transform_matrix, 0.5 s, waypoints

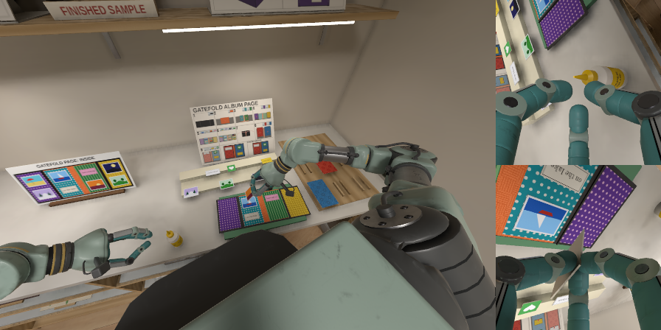R 387 -229 128, 16 55 -82, 22 79 57, 0, tips 0 -10 143, 6 4 142, -5 3 142. L 374 153 178, 10 -74 -67, -90 21 -37, 14, tips 0 15 147, 13 -7 147, -14 -7 147. Base. Head -29 49. Camera 94 -38 685, 58 -32 -75, -48 -88 0
right matrix: -0.963 0.220 0.157 0.387 0.271 0.793 0.545 -0.229 -0.005 0.567 -0.823 0.128; gripper: 0.000; thumb: 0.000 -0.010 0.143; index: 0.006 0.004 0.142; middle: -0.005 0.003 0.142
left matrix: -0.415 -0.904 0.100 0.374 -0.641 0.213 -0.737 0.153 0.645 -0.370 -0.669 0.178; gripper: 0.014; thumb: 0.000 0.015 0.147; index: 0.013 -0.007 0.147; middle: -0.014 -0.007 0.147
base: 0.000 0.000 0.000
head: -0.498 0.850

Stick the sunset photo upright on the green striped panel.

right matrix: -0.957 0.231 0.175 0.301 0.290 0.756 0.587 -0.299 0.003 0.613 -0.790 0.101; thumb: 0.000 0.001 0.138; index: -0.007 -0.004 0.133; middle: 0.008 -0.005 0.133
left matrix: -0.416 -0.904 0.100 0.373 -0.642 0.213 -0.737 0.153 0.645 -0.371 -0.669 0.178; index: 0.014 -0.007 0.146; middle: -0.014 -0.007 0.146
